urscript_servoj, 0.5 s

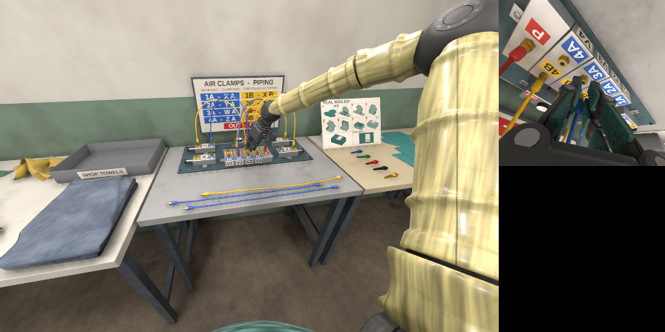R joints 143 33 21 98 -44 -31 -2, 864 -279 106, 44 23 -87, -45 89 0, 13. Torso joints 442. Base. Head -18 34. Camera 134 -28 509, 78 -26 -57, -32 -95 0
servoj([2.4979, 0.5758, 0.3678, 1.7154, -0.7759, -0.5348, -0.0319])
rq_move(226)
set_torso([0.442])
set_base([0.000, 0.000, 0.0000])
set_head([-0.3205, 0.6010])

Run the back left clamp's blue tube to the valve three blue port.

servoj([2.4675, 0.5808, 0.3637, 1.7292, -0.8071, -0.4915, -0.0113])
rq_move(255)
set_torso([0.443])
set_base([0.000, 0.000, -0.0003])
